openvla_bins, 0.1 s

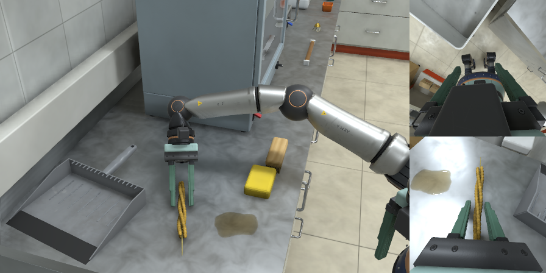R -54 156 1061, 3 98 -19, -100 2 -3, 31. L 300 204 664, 0 83 56, -46 -50 74, 80. Camera 736, 0 -83 -56

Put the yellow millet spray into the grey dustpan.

128 128 128 128 128 128 89 128 128 128 128 128 128 255
